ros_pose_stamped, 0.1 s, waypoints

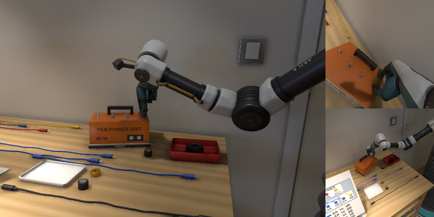R 494 -561 927, -1 0 -100, 21 -98 0, 13, tips 13 27 124, 15 66 125, 7 45 62, -10 42 56, -22 42 51. Base. Camera 454 263 1138, -3 -97 -23, -100 3 3
pose: {position: {x: 0.4935, y: -0.5611, z: 0.9267}, orientation: {x: 0.994, y: 0.108, z: -0.005, w: 0.001}}
gripper: {position: 0.0130}
thumb: {thumb_x: 0.0127, thumb_y: 0.0275, thumb_z: 0.1236}
index: {index_x: 0.0148, index_y: 0.0662, index_z: 0.1250}
middle: {middle_x: 0.0069, middle_y: 0.0447, middle_z: 0.0623}
ring: {ring_x: -0.0097, ring_y: 0.0421, ring_z: 0.0560}
little: {little_x: -0.0221, little_y: 0.0420, little_z: 0.0507}
base: {forward: 0.0000, left: 0.0000, turn_left: 0.000}

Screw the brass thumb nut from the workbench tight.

pose: {position: {x: 0.4929, y: -0.5616, z: 0.9261}, orientation: {x: 0.836, y: 0.548, z: -0.004, w: -0.001}}
gripper: {position: 0.0109}
thumb: {thumb_x: 0.0129, thumb_y: 0.0295, thumb_z: 0.1238}
index: {index_x: 0.0148, index_y: 0.0657, index_z: 0.1249}
middle: {middle_x: 0.0069, middle_y: 0.0448, middle_z: 0.0623}
ring: {ring_x: -0.0097, ring_y: 0.0420, ring_z: 0.0559}
little: {little_x: -0.0216, little_y: 0.0416, little_z: 0.0510}
base: {forward: -0.0001, left: 0.0006, turn_left: 0.000}
